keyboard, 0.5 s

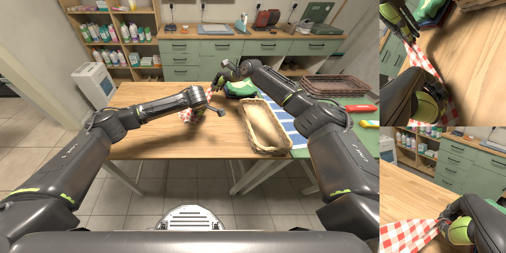R 130 401 600, -42 91 1, -14 -7 99, 0, tips 15 53 120, 21 59 126, 4 55 125, -12 51 122, -27 52 109. L 44 467 453, -19 98 6, -45 -3 -89, 0, tips 16 -49 117, 21 -57 122, 4 -60 123, -12 -61 122, -27 -63 109. Base. Head 0 50. Camera 481, 0 77 64, 100 0 0

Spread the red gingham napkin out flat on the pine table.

L> r1 w3 z3 thumb -4 22 14 index 1 -10 6 middle 0 0 4 ring 0 7 0 little 0 7 0
